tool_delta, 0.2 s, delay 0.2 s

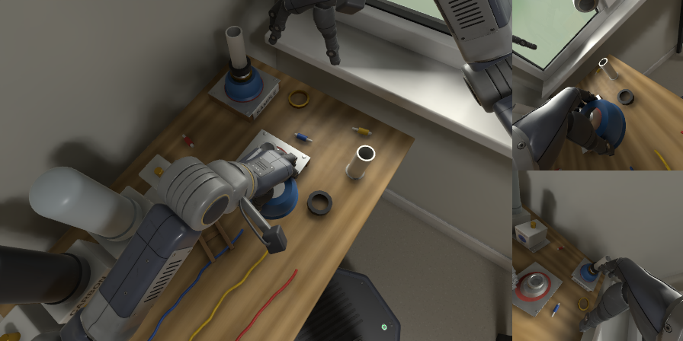R 52 363 389, 0 100 0, -85 0 53, 96, tips 15 -12 123, 21 106 124, 4 106 125, -13 107 122, -28 104 102. L -9 513 176, -1 100 -1, -69 -1 -72, 92, tips 15 5 125, 21 -102 125, 4 -102 125, -13 -98 122, -27 -94 107. Base. Camera 654, -8 91 40, 100 9 0

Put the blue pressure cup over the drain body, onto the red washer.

R500500500 L434444486500500500485t499484502i499507502m501508500r501504500l499497498 B500500500
